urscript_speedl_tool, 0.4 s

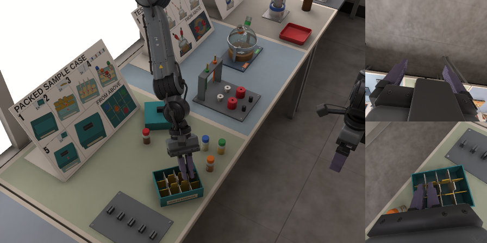R 18 1048 761, 17 80 -57, -96 0 -28, 12. L 429 851 687, -1 100 0, -54 -1 -84, 94. Base. Camera 1112, 0 73 69, 100 0 0

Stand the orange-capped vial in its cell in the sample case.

speedl(in_tool([0.025, -0.001, -0.035, -0.01, 0.00, 0.02]), a=5) # right
rq_move(130) # right
speedl(in_tool([0.000, 0.000, 0.000, 0.00, 0.00, 0.00]), a=5) # left
rq_move(0) # left
set_base([0.000, 0.000, 0.000])
